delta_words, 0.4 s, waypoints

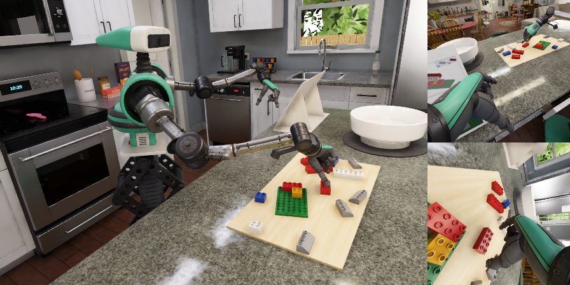R 344 488 871, 46 87 -17, 34 0 94, 55, tips 15 -1 125, 15 94 126, 6 44 75, -10 40 66, -21 40 60. L 248 386 1473, -32 87 -38, -75 1 66, 72, tips 15 12 123, 16 -106 124, 6 -43 75, -10 -40 67, -21 -39 59. Base. Camera 1468, -3 36 93, 100 7 0

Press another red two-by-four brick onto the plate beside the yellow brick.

R left 4 down 30 away 2 ccw 1 open 1t500500500i500500500m500500500r500500500l500500500 L right 0 close 1t500500500i500500500m500500500r500500500l499500500 B500500500
